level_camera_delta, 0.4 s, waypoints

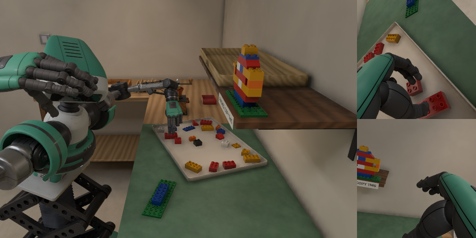R -194 156 471, 65 70 30, 76 -59 -27, 96, tips 15 -12 123, 21 106 124, 4 106 125, -13 107 122, -28 104 102. L -34 561 1208, 0 100 -1, -16 1 99, 40, tips 15 -19 124, 23 -74 125, 7 -74 126, -10 -41 66, -21 -39 59. Base. Camera 621, 0 39 92, 100 -1 0

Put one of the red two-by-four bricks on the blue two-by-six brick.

R500501500500500500500i500500500m500500500r500500500 L498502524501503501499t500500500i501500500m500500500r500500499l499500500 B500499500
